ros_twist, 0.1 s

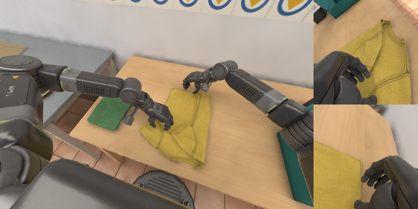R 590 4 63, 10 0 -100, 40 92 4, 36, tips 15 21 124, 21 72 125, 4 72 125, -12 73 122, -27 75 109. L 325 98 62, -4 -1 -100, -14 99 0, 35, tips 15 -22 124, 21 -72 125, 4 -72 125, -13 -73 121, -28 -74 109. Base. Head 18 51. Camera 88 25 566, 56 20 -80, 32 -95 -1

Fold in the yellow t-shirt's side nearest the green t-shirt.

right_twist: {linear: {x: -0.076, y: -0.023, z: 0.045}, angular: {x: -0.01, y: 0.06, z: 0.09}}
right_gripper: {position: 0.036}
right_thumb: {thumb_x: 0.000, thumb_y: 0.000, thumb_z: 0.000}
right_index: {index_x: 0.000, index_y: 0.000, index_z: 0.000}
right_middle: {middle_x: 0.000, middle_y: 0.000, middle_z: 0.000}
right_ring: {ring_x: 0.000, ring_y: 0.000, ring_z: 0.000}
right_little: {little_x: 0.000, little_y: 0.000, little_z: 0.000}
left_twist: {linear: {x: 0.056, y: 0.061, z: 0.034}, angular: {x: 0.04, y: -0.07, z: 0.11}}
left_gripper: {position: 0.035}
left_thumb: {thumb_x: 0.000, thumb_y: 0.000, thumb_z: 0.000}
left_index: {index_x: 0.000, index_y: 0.000, index_z: 0.000}
left_middle: {middle_x: 0.000, middle_y: 0.000, middle_z: 0.000}
left_ring: {ring_x: 0.000, ring_y: 0.000, ring_z: 0.000}
left_little: {little_x: 0.000, little_y: 0.000, little_z: 0.000}
cmd_vel: {linear: {x: 0.000, y: 0.000}, angular: {z: 0.00}}
head: {pan: 0.00, tilt: 0.00}
